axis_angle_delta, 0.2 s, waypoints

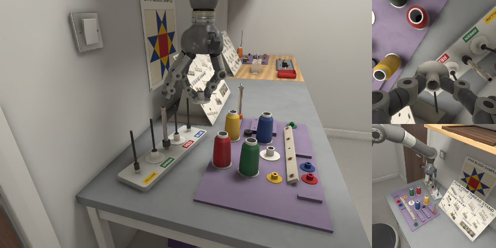R 700 -94 202, 5 4 -100, 84 54 6, 16, tips 0 -23 175, 30 94 176, 0 17 178, -30 96 176. Base. Camera 511 503 404, 33 -83 -44, -94 -35 -4

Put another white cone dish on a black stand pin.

position: 3.9 -3.9 -0.1; rotation: -0.07 -0.05 -1.00 5.7; gripper: 0.2; thumb: 0.0 1.0 -0.4; index: 0.0 0.0 0.0; middle: 0.0 -1.4 -0.6; ring: 0.0 -0.1 0.0
